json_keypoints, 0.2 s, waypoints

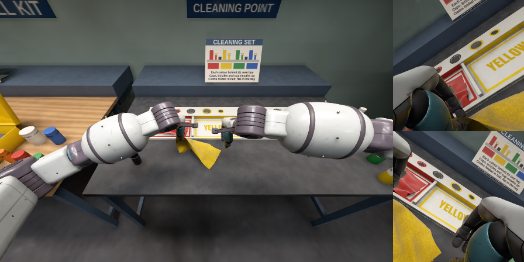R 615 -134 141, 0 0 -100, 100 -1 0, 18, tips 21 39 153, 30 77 154, 6 78 154. L 677 79 104, -1 0 -100, -100 0 1, 0, tips 22 -50 151, 30 -70 154, 6 -69 153. Base. Head 0 46. Camera 202 0 633, 70 0 -72, 0 -100 0
{"right": {"points": [615.1, -134.3, 261.3, 595.9, -133.9, 141.3, 634.2, -134.4, 141.3], "thumb": [21.2, 38.8, 152.8], "index": [29.7, 77.3, 154.5], "middle": [5.9, 77.7, 154.1]}, "left": {"points": [678.0, 79.8, 224.3, 667.1, 79.5, 104.4, 687.1, 79.4, 104.2], "thumb": [22.2, -50.5, 151.2], "index": [29.7, -69.9, 153.5], "middle": [6.1, -69.4, 153.0]}, "base": [0.0, 0.0, 0.000], "head": [-0.001, 0.799]}

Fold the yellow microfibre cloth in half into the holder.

{"right": {"points": [610.1, -117.3, 251.3, 589.0, -117.0, 131.3, 631.4, -117.5, 131.3], "thumb": [21.2, 36.1, 152.8], "index": [29.8, 79.9, 154.5], "middle": [6.0, 79.3, 154.2]}, "left": {"points": [668.1, 96.9, 207.7, 657.4, 96.4, 87.8, 677.4, 96.3, 87.7], "thumb": [23.8, -63.8, 146.0], "index": [29.3, -58.8, 149.4], "middle": [6.4, -64.7, 151.0]}, "base": [0.0, 0.1, 0.000], "head": [0.001, 0.799]}
